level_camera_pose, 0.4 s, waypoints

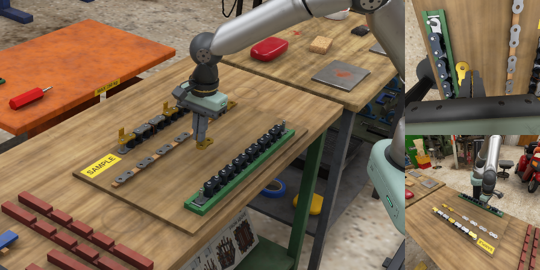R 52 763 1258, 0 100 0, -83 0 56, 3. Camera 887, 4 52 85, 100 -8 0
R513691565500600500417500556003

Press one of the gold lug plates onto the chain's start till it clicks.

R514691542500600500417500555000
